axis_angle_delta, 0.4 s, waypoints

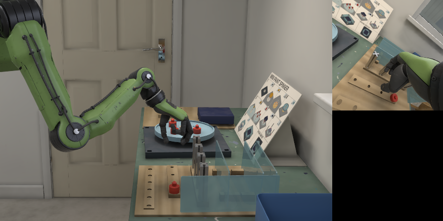R 490 -322 149, 0 0 -100, 78 -62 0, 37, tips 15 20 125, 24 72 125, 6 73 125, -10 40 66. Base. Camera -360 -1423 627, 57 78 -27, 81 -59 1

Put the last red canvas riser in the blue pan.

position: -4.5 -6.0 -1.9; rotation: 0.00 0.02 -1.00 18.5; thumb: 0.0 0.0 0.0; middle: 0.0 0.0 0.0; ring: 0.0 0.0 0.0
base: 0.0 0.0 0.0
